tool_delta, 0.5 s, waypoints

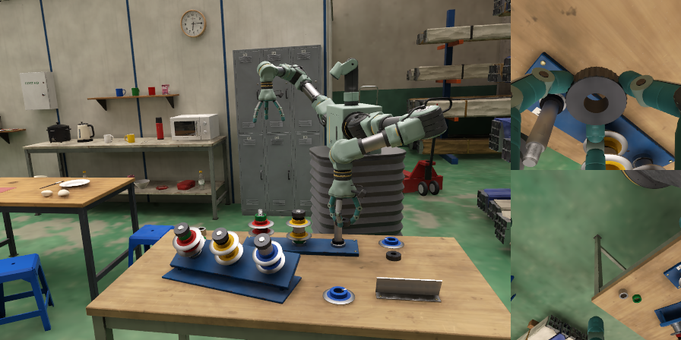R 57 185 2048, 0 100 0, 8 0 -100, 142, tips 0 -82 147, 71 41 147, -71 41 147. L 279 480 1307, 0 100 -1, -45 -1 -89, 44, tips 0 30 145, 26 -15 145, -26 -16 145. Base. Camera 647, -1 21 98, 100 5 0

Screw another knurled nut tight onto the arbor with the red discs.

R500500500500500500500 L335476463501500423485t500476490i469518482m529519482 B500500500
